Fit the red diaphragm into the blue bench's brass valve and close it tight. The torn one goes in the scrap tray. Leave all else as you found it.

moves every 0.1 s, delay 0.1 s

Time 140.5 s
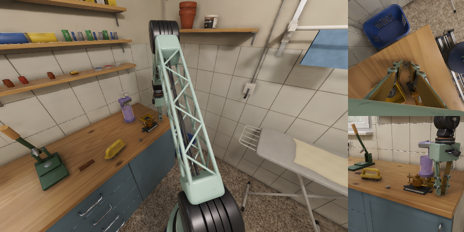C536 R470671485500600500526500403023e492505403

hold
R500493500500495500500
R500484500500488500500
R499473499500478500500
R498468497500469500500
R496465494500464499500
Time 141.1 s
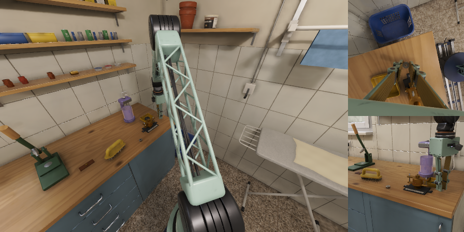C536 R470663485499600501549501413023e493501400

R493466492499463499500
R489470488499464500500
R486475484499464500500
R482481478499464500500
R479489476499465500500
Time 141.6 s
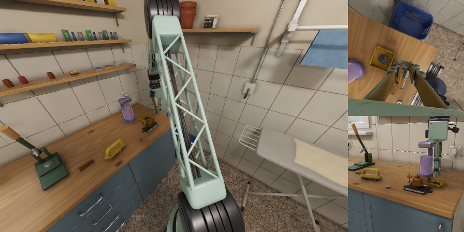C536 R464647478500600501594501465023e492490390

R480497477499468500500
R483502480499473500500
R490506488499483500500
R496508495499492501500
hold
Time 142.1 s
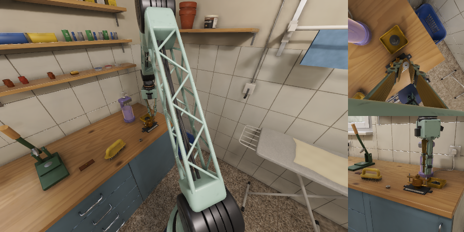C536 R456647469500600501599500512023e487486383

hold
R500499500500500500500
hold
R500501500
R500503500
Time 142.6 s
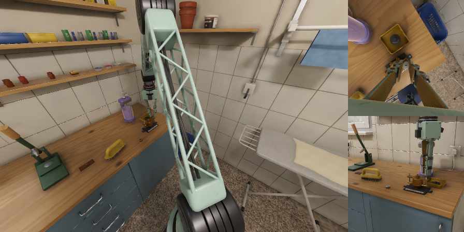C536 R456648468500600500599500513023e487486384

R499506500
R499507500
R500506500
R500504500
hold
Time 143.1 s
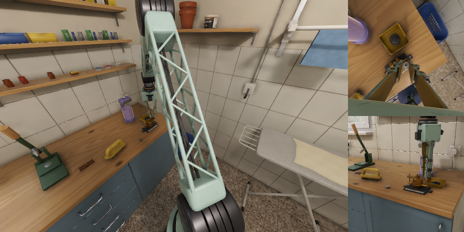C536 R456651469500600500599500513023e487488385

hold
hold
R500504500
R500507500
R500506500
R500502500
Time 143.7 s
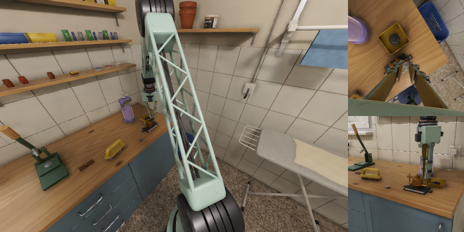C536 R456652468500600500599500513023e486489386

hold
hold
R500502500500512500500
R500502500500525500500
R500502500500534500500
